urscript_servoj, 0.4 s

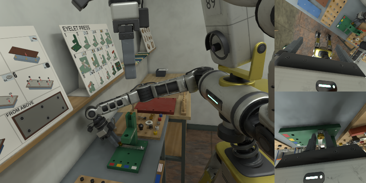R joints 72 22 -79 41 89 -108 26, 492 -232 867, -50 6 -86, -11 -99 0, 28. L joints 161 18 -131 70 -27 109 -143, 377 148 1347, 0 0 -100, 0 -100 0, 110. Torso joints 426. Base. Camera 369 530 1429, -1 -94 -35, -100 4 -8
servoj([1.2653, 0.3862, -1.3717, 0.7171, 1.5519, -1.8921, 0.4488]) # right
rq_move(190) # right
servoj([2.8106, 0.3131, -2.2866, 1.2158, -0.4792, 1.8941, -2.5009]) # left
rq_move(0) # left
set_torso([0.426])
set_base([0.000, 0.000, 0.0000])

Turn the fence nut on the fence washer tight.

servoj([1.2173, 0.4984, -1.3431, 0.9733, 1.5716, -1.8847, 0.5914]) # right
servoj([2.8096, 0.3145, -2.2872, 1.2155, -0.4797, 1.8941, -2.5023]) # left
set_base([0.000, 0.000, -0.0003])
